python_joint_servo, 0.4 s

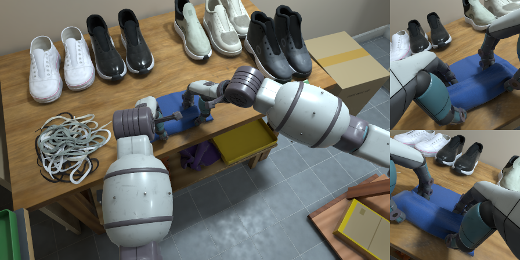R joints 51 21 -44 84 26 -57 41, 795 -19 789, 2 26 -97, 100 8 4, 44, tips 22 26 153, 30 90 154, 6 90 155. L joints 41 14 -20 85 25 -62 17, 799 98 788, 2 -26 -97, -99 10 -4, 57, tips 22 -17 153, 30 -94 155, 6 -94 154. Torso joints 521. Base. Camera 310 220 1495, 50 -25 -83, -43 -90 1
right.servo_j([0.891, 0.371, -0.772, 1.474, 0.446, -0.988, 0.714])
right.gripper.move(0.044)
right.move_thumb(0.022, 0.026, 0.153)
right.move_index(0.030, 0.090, 0.154)
right.move_middle(0.006, 0.090, 0.155)
left.servo_j([0.721, 0.237, -0.341, 1.481, 0.428, -1.084, 0.294])
left.gripper.move(0.057)
left.move_thumb(0.022, -0.017, 0.153)
left.move_index(0.030, -0.094, 0.155)
left.move_middle(0.006, -0.094, 0.154)
torso.move(0.521)
base.move(0.000, 0.000, 0.000)

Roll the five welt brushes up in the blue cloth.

right.servo_j([0.889, 0.370, -0.773, 1.473, 0.444, -0.984, 0.714])
right.gripper.move(0.067)
right.move_thumb(0.021, 0.014, 0.153)
right.move_index(0.030, 0.102, 0.154)
right.move_middle(0.006, 0.101, 0.155)
left.servo_j([0.719, 0.237, -0.341, 1.483, 0.428, -1.082, 0.293])
left.gripper.move(0.071)
left.move_thumb(0.021, -0.012, 0.153)
left.move_index(0.030, -0.104, 0.155)
left.move_middle(0.006, -0.103, 0.154)
